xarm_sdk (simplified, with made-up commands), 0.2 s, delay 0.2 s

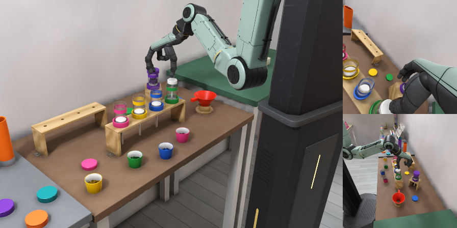R 530 38 227, -1 0 -100, 87 50 -1, 70, tips 19 11 148, 31 100 150, 8 100 150, -13 48 79. Camera -603 738 733, 74 -49 -47, -54 -84 2
arm.set_servo_cartesian([530.3, 38.1, 227.4, -179.7, -0.1, 120.1])
arm.set_gripper_position(516)
arm.move_thumb(19.0, 11.4, 148.2)
arm.move_index(30.8, 100.5, 150.0)
arm.move_middle(8.2, 100.3, 149.6)
arm.move_ring(-13.3, 48.2, 79.4)

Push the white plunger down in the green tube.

arm.set_servo_cartesian([531.8, 38.8, 194.8, -179.9, 0.0, 120.0])
arm.set_gripper_position(519)
arm.move_thumb(19.2, 10.9, 148.2)
arm.move_index(31.2, 100.7, 149.9)
arm.move_middle(8.1, 100.5, 149.6)
arm.move_ring(-13.3, 48.2, 79.8)
